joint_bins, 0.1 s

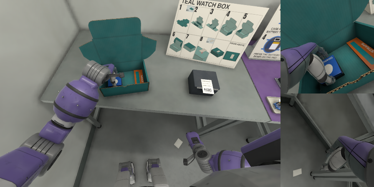R joints 2 50 -65 86 -45 -47 103, 172 -320 623, 0 -26 -97, 100 0 0, 14, tips 15 26 125, 15 67 126, 6 43 74, -10 40 66. L joints 33 20 -34 105 6 -76 43, 486 91 887, 3 -9 -100, -100 -5 -3, 65, tips 15 -6 124, 24 -85 126, 6 -86 125, -10 -43 56. Torso joints 511. Base. Head -6 60. Camera 101 -7 1389, 50 -5 -87, -10 -99 0

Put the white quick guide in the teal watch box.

128 128 128 128 128 128 128 37 128 128 128 128 128 128 128 128 128 128 128 128 128 128 128 128 128 128 128 134 128 128 128 128 128 128 128 128 128 128 128 128 128 128 128 128 128 128
